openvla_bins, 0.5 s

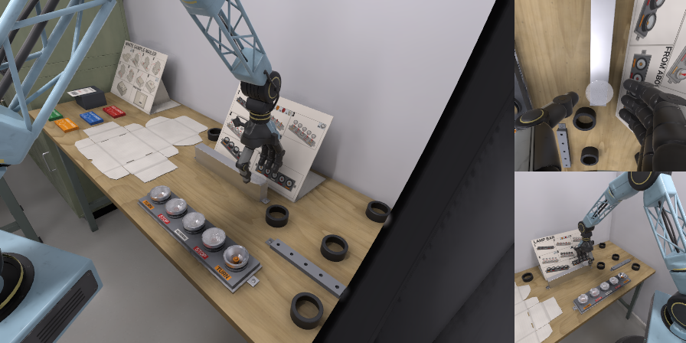R 3 -5 926, -3 81 59, 68 -42 60, 76, tips 0 -51 176, 30 48 178, 0 48 178, -30 48 178. Camera 1487, 4 -81 -58

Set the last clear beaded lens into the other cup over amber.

128 135 133 128 128 128 112 128 132 128 128 124 128 128 124 128 128 124 128
